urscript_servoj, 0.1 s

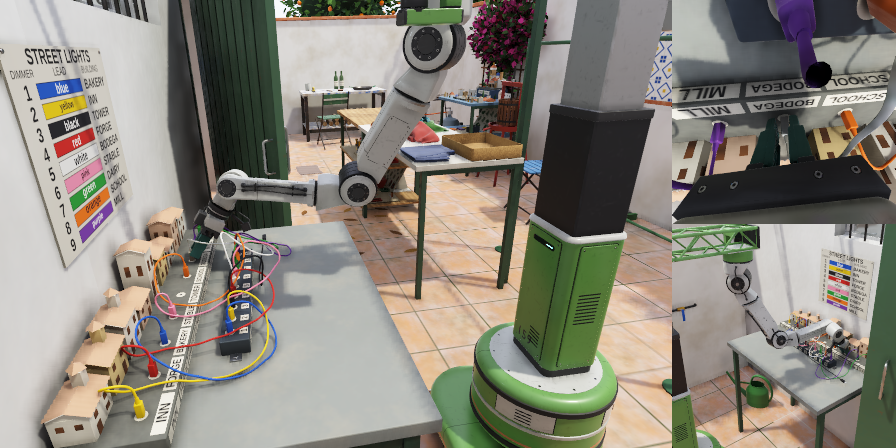R joints 37 24 -31 76 23 -63 -18, 936 -178 55, 57 10 -82, -17 99 0, 17. Torso joints 591. Base. Camera 681 929 562, -12 -92 -38, -99 14 -3
servoj([0.6432, 0.4182, -0.5459, 1.3332, 0.3933, -1.1004, -0.3118])
rq_move(209)
set_torso([0.591])
set_base([0.000, 0.000, 0.0000])

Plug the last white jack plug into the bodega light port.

servoj([0.6431, 0.4181, -0.5461, 1.3346, 0.3916, -1.1023, -0.3102])
rq_move(198)
set_base([0.000, 0.000, 0.0002])
